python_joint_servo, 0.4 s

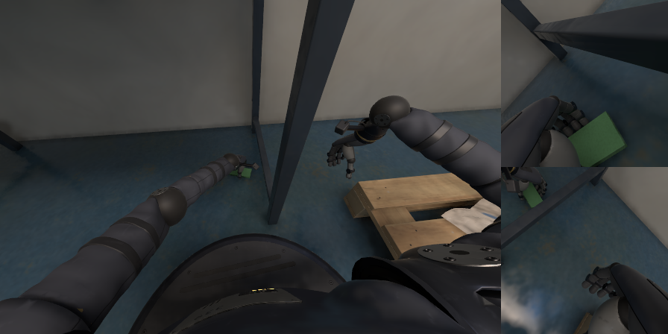R joints 25 77 -22 118 75 -89 32, 402 -380 275, -42 0 -91, 91 0 -42, 72, tips 15 3 125, 21 90 125, 4 90 125, -13 91 122, -28 93 108. L joints 56 -10 -83 28 42 -32 32, 654 -77 14, 1 -1 -100, -92 39 -1, 61, tips 14 -6 124, 21 -81 125, 4 -83 125, -12 -79 121, -28 -82 109. Torso joints 15. Base. Head -12 52. Camera 123 -15 720, 61 -12 -78, -20 -98 0
right.servo_j([0.441, 1.339, -0.378, 2.062, 1.310, -1.557, 0.564])
right.gripper.move(0.072)
right.move_thumb(0.015, 0.003, 0.125)
right.move_index(0.021, 0.090, 0.125)
right.move_middle(0.004, 0.090, 0.125)
right.move_ring(-0.013, 0.091, 0.122)
right.move_little(-0.028, 0.093, 0.108)
left.servo_j([0.980, -0.168, -1.453, 0.485, 0.727, -0.559, 0.566])
left.gripper.move(0.061)
left.move_thumb(0.014, -0.006, 0.124)
left.move_index(0.021, -0.081, 0.125)
left.move_middle(0.004, -0.083, 0.125)
left.move_ring(-0.012, -0.079, 0.121)
left.move_little(-0.028, -0.082, 0.109)
torso.move(0.015)
base.move(0.000, 0.000, 0.000)
head.move(-0.202, 0.902)

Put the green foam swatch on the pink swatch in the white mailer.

right.servo_j([0.442, 1.339, -0.378, 2.062, 1.310, -1.558, 0.564])
right.gripper.move(0.073)
right.move_little(-0.027, 0.093, 0.108)
left.servo_j([1.016, -0.053, -1.445, 0.747, 0.647, -0.696, 0.689])
left.gripper.move(0.035)
left.move_thumb(0.016, -0.024, 0.123)
left.move_index(0.021, -0.072, 0.124)
left.move_middle(0.004, -0.076, 0.125)
left.move_ring(-0.012, -0.077, 0.121)
left.move_little(-0.028, -0.076, 0.109)
base.move(0.000, 0.000, -0.001)
